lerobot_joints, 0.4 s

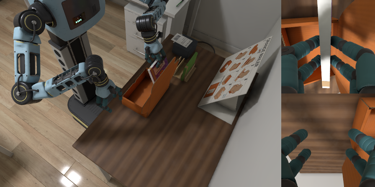R joints 31 45 -35 124 48 -104 -45, 446 -204 966, 26 1 -97, -7 100 -1, 61, tips 19 -39 131, 19 38 131, -19 38 131, -19 -38 131. L joints 56 34 -62 116 46 -102 -110, 479 104 986, 37 3 -93, 93 6 37, 8, tips 18 9 130, 19 -15 130, -19 -15 131, -19 9 130. Torso joints 744. Base. Camera 828 -501 1776, -32 43 -84, 79 62 1
{"right_j1.pos": 31.2, "right_j2.pos": 44.8, "right_j3.pos": -34.6, "right_j4.pos": 124.1, "right_j5.pos": 48.1, "right_j6.pos": -104.1, "right_j7.pos": -45.2, "right_grip.pos": 54, "right_thumb_x.pos": 18.6, "right_thumb_y.pos": -38.5, "right_thumb_z.pos": 130.7, "right_index_x.pos": 18.6, "right_index_y.pos": 38.2, "right_index_z.pos": 130.8, "right_middle_x.pos": -18.6, "right_middle_y.pos": 38.3, "right_middle_z.pos": 130.9, "right_ring_x.pos": -18.6, "right_ring_y.pos": -38.1, "right_ring_z.pos": 131.0, "left_j1.pos": 56.4, "left_j2.pos": 33.7, "left_j3.pos": -62.4, "left_j4.pos": 115.8, "left_j5.pos": 46.0, "left_j6.pos": -101.5, "left_j7.pos": -109.7, "left_grip.pos": 7, "left_thumb_x.pos": 18.1, "left_thumb_y.pos": 8.8, "left_thumb_z.pos": 130.0, "left_index_x.pos": 18.6, "left_index_y.pos": -15.0, "left_index_z.pos": 130.1, "left_middle_x.pos": -18.6, "left_middle_y.pos": -14.8, "left_middle_z.pos": 130.5, "left_ring_x.pos": -18.6, "left_ring_y.pos": 9.0, "left_ring_z.pos": 130.1, "t1.pos": 744.4, "forward.pos": 0.0, "left.pos": 0.0, "turn_left.pos": 0.0}

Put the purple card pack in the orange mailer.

{"right_j1.pos": 31.1, "right_j2.pos": 44.8, "right_j3.pos": -34.6, "right_j4.pos": 124.2, "right_j5.pos": 48.1, "right_j6.pos": -104.1, "right_j7.pos": -45.2, "right_grip.pos": 54, "right_thumb_x.pos": 18.4, "right_thumb_y.pos": -38.8, "right_thumb_z.pos": 130.9, "right_index_x.pos": 18.6, "right_index_y.pos": 38.0, "right_index_z.pos": 130.7, "right_middle_x.pos": -18.6, "right_middle_y.pos": 38.0, "right_middle_z.pos": 130.9, "right_ring_x.pos": -18.6, "right_ring_y.pos": -38.0, "right_ring_z.pos": 131.0, "left_j1.pos": 55.5, "left_j2.pos": 20.3, "left_j3.pos": -75.0, "left_j4.pos": 108.4, "left_j5.pos": 27.6, "left_j6.pos": -96.6, "left_j7.pos": -100.5, "left_grip.pos": 0, "left_thumb_x.pos": 18.1, "left_thumb_y.pos": -7.8, "left_thumb_z.pos": 121.9, "left_index_x.pos": 18.6, "left_index_y.pos": 10.5, "left_index_z.pos": 117.2, "left_middle_x.pos": -18.6, "left_middle_y.pos": 12.1, "left_middle_z.pos": 116.5, "left_ring_x.pos": -18.6, "left_ring_y.pos": -15.8, "left_ring_z.pos": 115.2, "t1.pos": 744.4, "forward.pos": 0.0, "left.pos": -0.1, "turn_left.pos": 0.0}
